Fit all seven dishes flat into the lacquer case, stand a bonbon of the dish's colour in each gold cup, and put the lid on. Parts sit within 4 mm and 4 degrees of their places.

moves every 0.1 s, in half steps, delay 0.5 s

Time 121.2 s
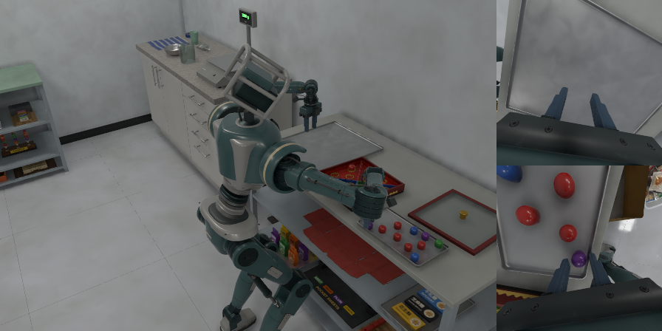C531 R600772586500600501440500420036e578697517 L562749741500600500575500566043e487694747

R500500500502500500497
hold
R500500500500500500497
hold
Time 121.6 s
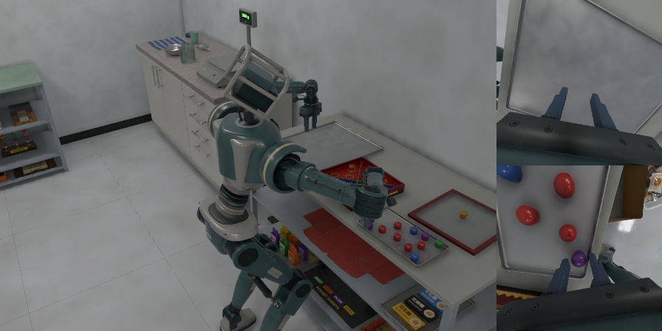C531 R600772586500600500440500420034e578697518 L562749741500600500575500566043e487694747

R500500500500500500497
hold
hold
hold
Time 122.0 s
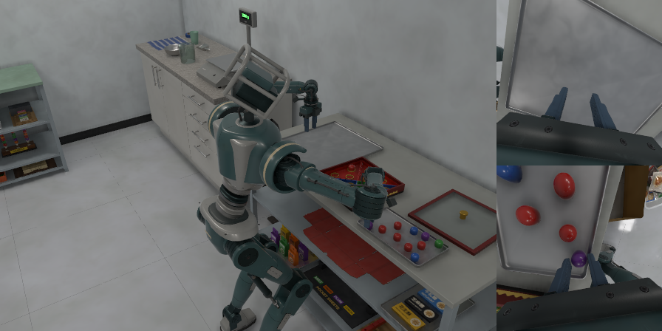C531 R600772586500600500440500420029e578697517 L562749741500600500575500566043e487694747

R500484500
R500464500
R500444504500502500500
R498436512500506500500
R489448538500520500500
R480466565500536500500
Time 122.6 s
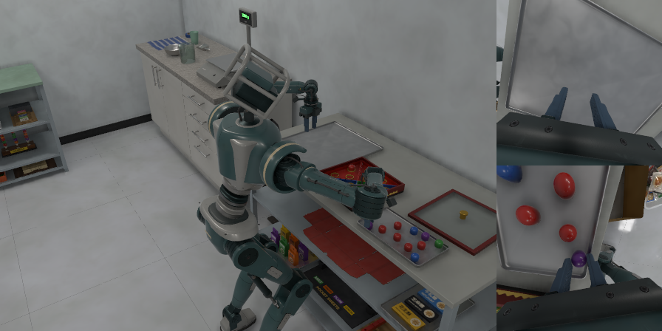C531 R600772586500600500440500420028e578697517 L562749741500600500575500566043e487694747

R471484591500548500500e560466578
R465494607500556500500e565462596
R463498613502560498500e561466608
R463498613502562498500e553474614
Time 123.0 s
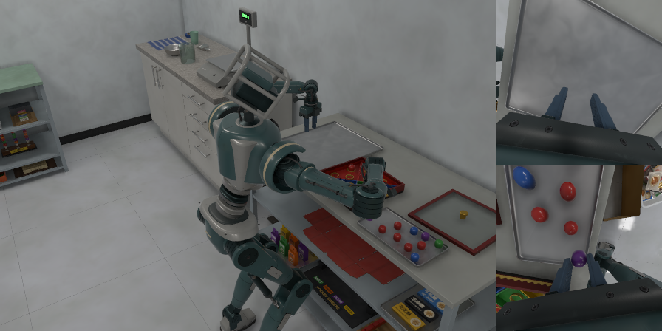C531 R599760589500600500435500424028e578695518 L562749741500600500575500566043e487694747

R465498611502562500500e543478617
R463500611502562500500e533482619
R463500611502560500500e523486621
R463498611502560500500e513488618
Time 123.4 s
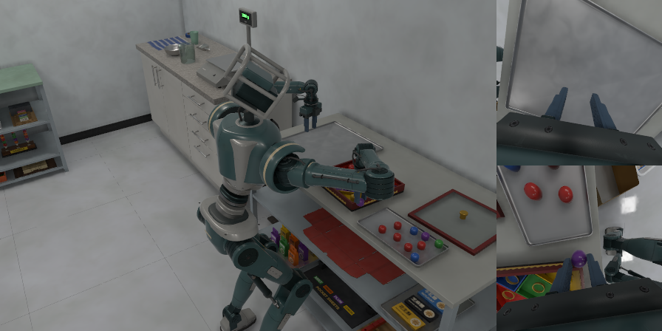C531 R592758610500600500412500453028e591688537 L562749741500600500575500566043e487694747

R463500609502560500500e503492618
R465504607502558500500e495498612
R469512593502552500500
R476518573502542498500
